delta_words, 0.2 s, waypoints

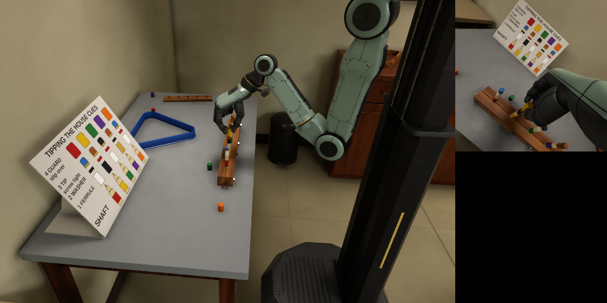R 9 605 1062, 0 100 0, -100 0 -4, 10, tips 19 40 148, 31 70 150, 8 67 150, -14 52 67. Base. Camera 767, 0 55 83, 100 -1 0

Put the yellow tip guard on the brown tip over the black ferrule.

R down 8 close 10t500506498i500496499m500498499r500500500 B500500500
